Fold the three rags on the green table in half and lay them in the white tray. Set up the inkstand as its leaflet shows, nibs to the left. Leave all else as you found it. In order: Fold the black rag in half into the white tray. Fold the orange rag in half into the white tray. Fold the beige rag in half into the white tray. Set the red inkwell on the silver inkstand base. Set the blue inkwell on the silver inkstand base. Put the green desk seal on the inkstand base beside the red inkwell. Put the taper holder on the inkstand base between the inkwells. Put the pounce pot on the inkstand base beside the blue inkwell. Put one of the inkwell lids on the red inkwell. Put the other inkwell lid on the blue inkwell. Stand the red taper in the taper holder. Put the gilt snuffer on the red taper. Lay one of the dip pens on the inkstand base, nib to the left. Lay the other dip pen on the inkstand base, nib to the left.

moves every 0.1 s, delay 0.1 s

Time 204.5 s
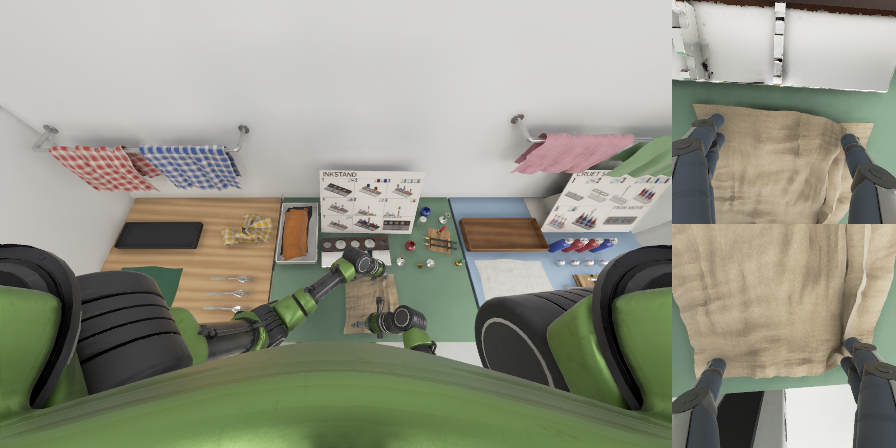C563 R533732261500600500600500499126t500425646i512573647m488571648e558634186 L532732307500600500600500499126t500573646i512427647m488426647e451653253 E500563

Li500499500
R500500500
Rt500502500i500499500m500499500 Lt500499500i500502500m500502499
Rt500510500i500490500m500490500 Lt500490500i500511500m500510500
R500500500t500511500i500489500m500489500 Lt500488500i500512500m500511500
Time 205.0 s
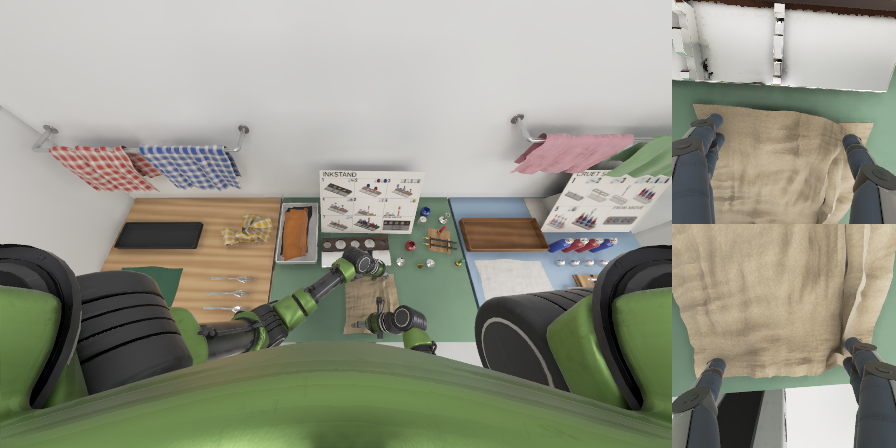C563 R533732261500600500600500499126t500427646i512572647m488572647e558634186 L532732307500600500600500499126t500574646i512428647m488428647e451653253 E500563

Rt500510499i500490499m500490499 Lt500489500i500511500m500511500
Rt500510499i500490499m500490499 Lt500489499i500511499m500510499
Rt500510500i500489500m500489500 Lt500489500i500511500m500510500
Rt500511500i500488500m500488500 Lt500489500i500512500m500511500
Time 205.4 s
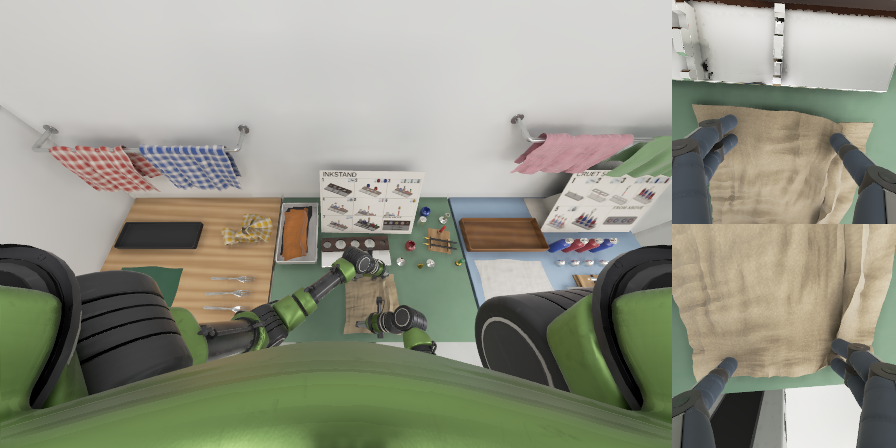C563 R533732261500600500600500499099t500441646i512557647m488557647e557634186 L532732307500600500600500499097t500558646i512444647m488443647e451653253 E500563

Rt500512500i500488500m500488500 Lt500488500i500512500m500511500
Rt500511500i500488500m500489500 Lt500489500i500512500m500511500
Rt500511500i500490500m500490500 Lt500490500i500505500m500511500
Rt500505500i500496500m500496500 Lt500495500i500505500m500504500
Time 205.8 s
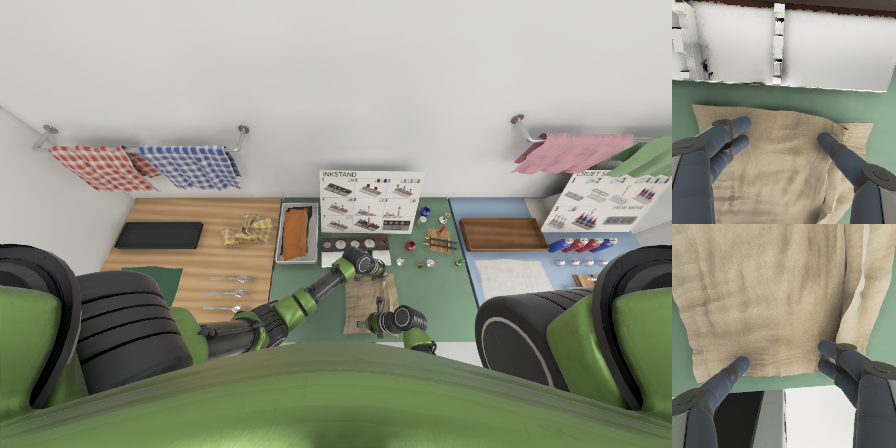C563 R533732261500600500600500499071t500455646i512543647m488543647e557634186 L532732307500600500600500499070t500544646i512458647m488456647e451653253 E500563

Rt500501500 Lt500496500i500504500m500505500
Rt500504500i500496500m500496500 Lt500495499i500505499m500504499
Rt500516497i500488498m500488498 Lt500499500i500501500m500501500
Rt500501500i500499500m500499500 Li500501500m500501500
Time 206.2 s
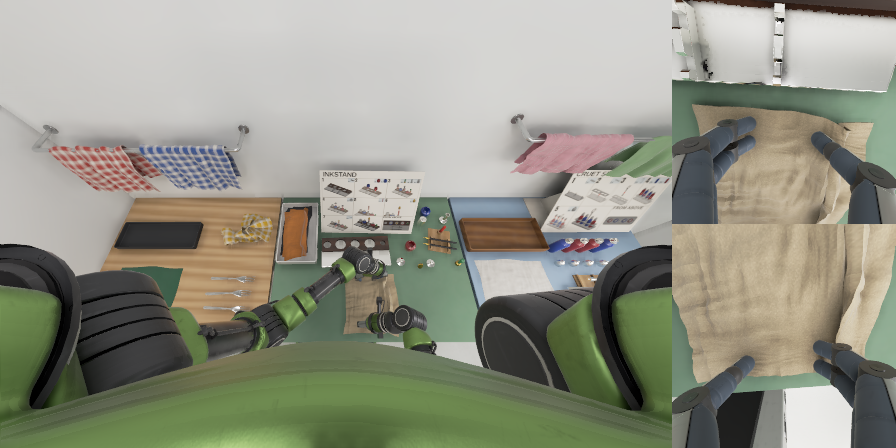C563 R533732261500600500600500499060t500461646i512538647m488538647e557634186 L532732307500600500600500499058t500538645i512462646m488462646e451653253 E500563

Rt500497500i500502500m500502500
hold
hold
hold
hold
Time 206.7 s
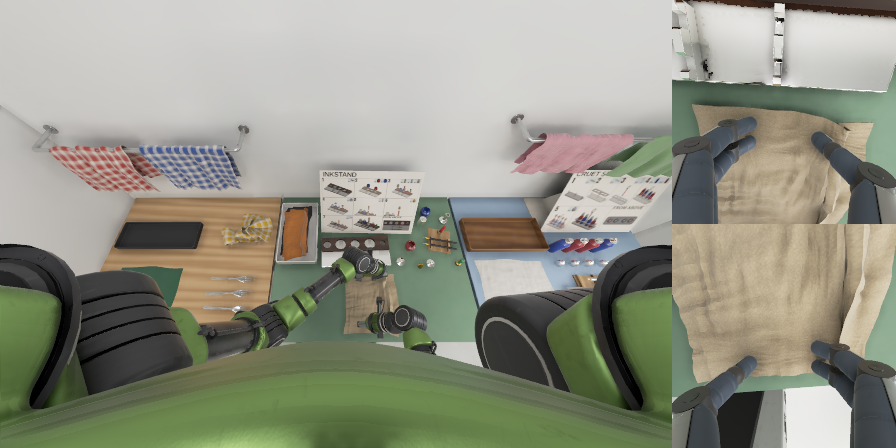C563 R533732261500600500600500499059t500461645i512537646m488538646e557634186 L532732307500600500600500499059t500539646i512463646m488462647e451653253 E500563

R501500500 L500499499
hold
R502500500 L500500498
L500500498
R502499500
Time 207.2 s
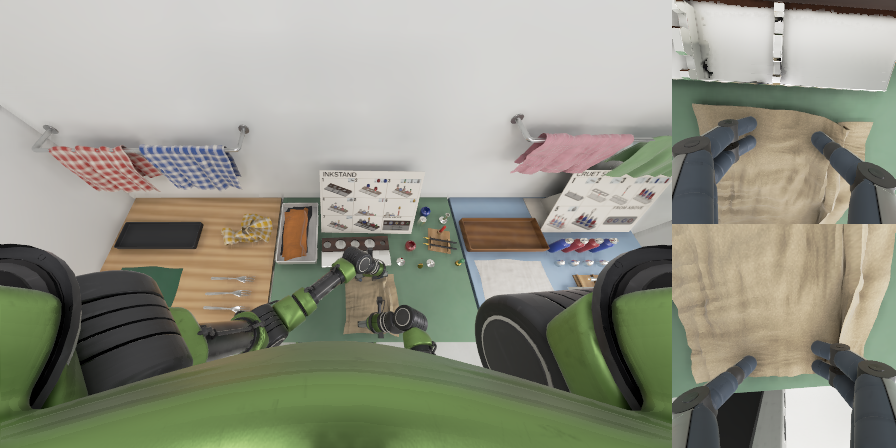C563 R534732261500600500600500499059t500461645i512537646m488538646e555634186 L533732307500600500600500499059t500539646i512463646m488462647e451653253 E500563

hold
R502500500 L500500499
L500500498
R502500499
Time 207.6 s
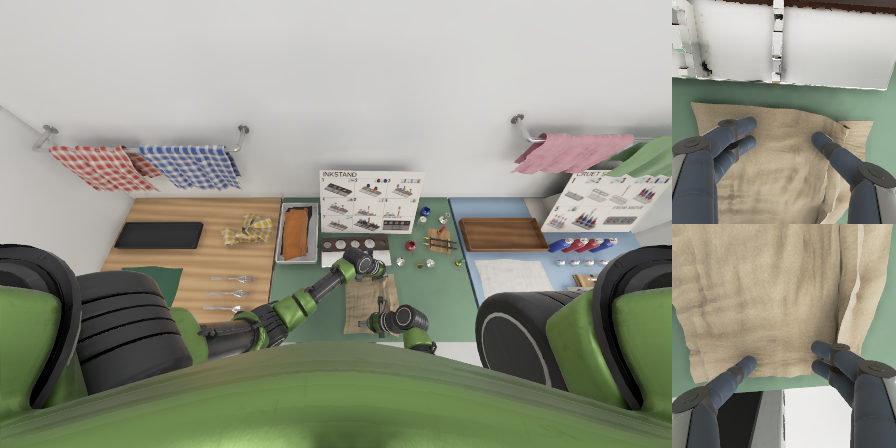C563 R534732261500600500600500499059t500461645i512537646m488538646e553634186 L533732306500600500600500499059t500539646i512463646m488462647e451653253 E500563

L500499498
R502499500
L500499498
R501500500
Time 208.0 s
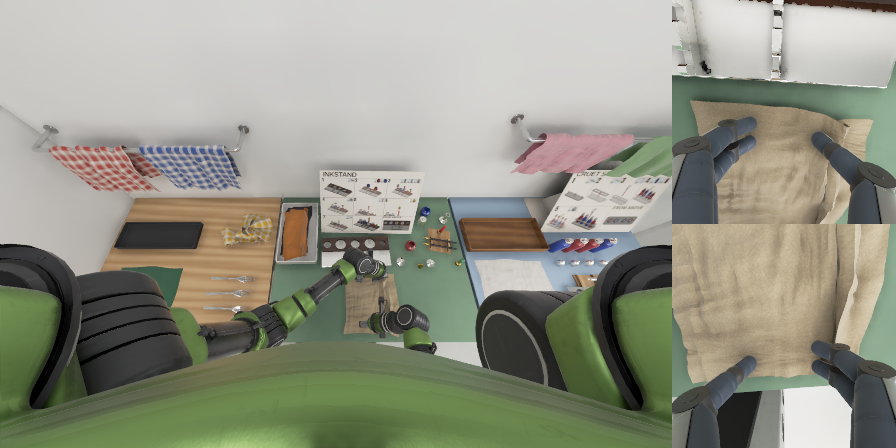C563 R535732261500600500600500499059t500461645i512537646m488538646e551634186 L533732306500600500600500499059t500539646i512463646m488462647e451653253 E500563

L500500499
hold
R500500500
hold
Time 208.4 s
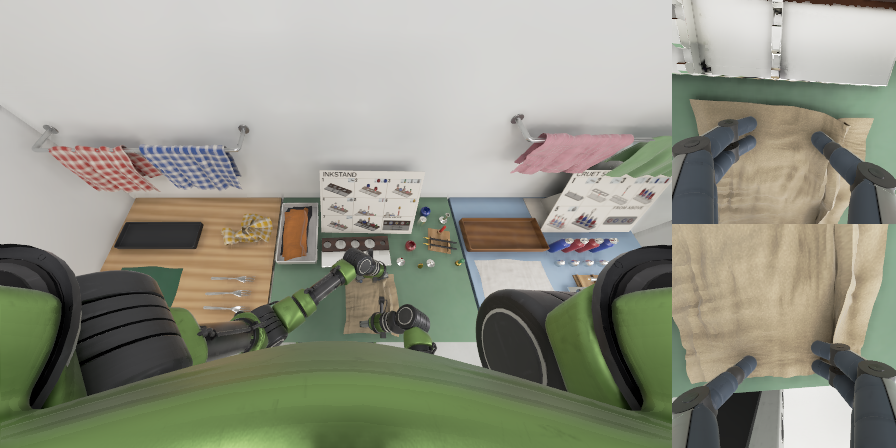C563 R535732261500600500600500499059t500461645i512537646m488538646e549634186 L533732306500600500600500499059t500539646i512463646m488462647e451653253 E500563

hold
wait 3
L500501500
R500502500 L500502500
R500503500 L500503500
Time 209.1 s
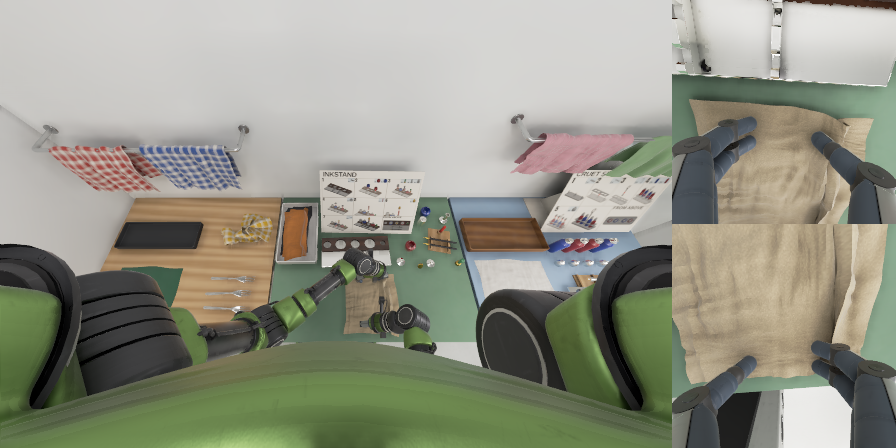C563 R536732261500600500600500499059t500461645i512537646m488538646e549634186 L533732306500600500600500499059t500539646i512463646m488462647e451653253 E500563

R500505500 L499504499
R499505500 L499505499
R499505499 L499506499
R499504499 L499505500
